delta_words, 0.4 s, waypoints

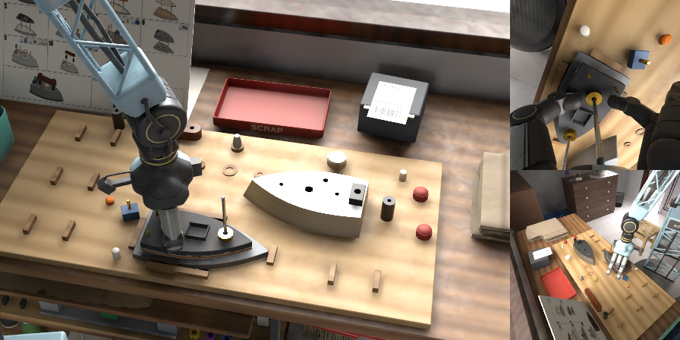R -166 1034 904, -1 100 7, -24 -7 97, 38, tips 0 -32 157, 30 124 158, 0 30 160, -30 124 157. Base. Camera 1088, -1 71 71, 100 2 0

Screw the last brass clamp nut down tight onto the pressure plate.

R left 1 down 3 away 1 tipaway 0 close 1t500501501i500502498m500498500r500500500 B500500500
